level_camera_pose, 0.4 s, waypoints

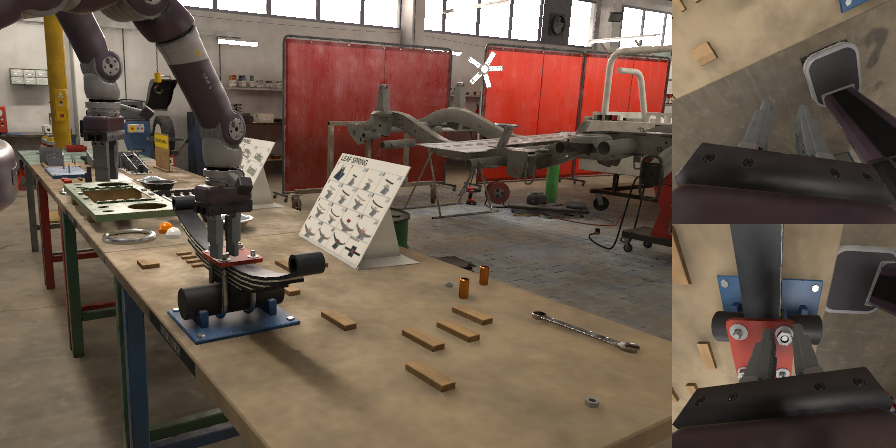R -201 272 1054, 0 100 -1, -71 -1 -70, 24. L -484 160 1242, -1 100 0, -3 0 -100, 32. Base. Camera 425, 0 20 98, 100 -2 0
R450568514500600499429499430024 L379540560499600500497500400032 B500500500

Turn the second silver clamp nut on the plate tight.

R450568514500600500510500400024
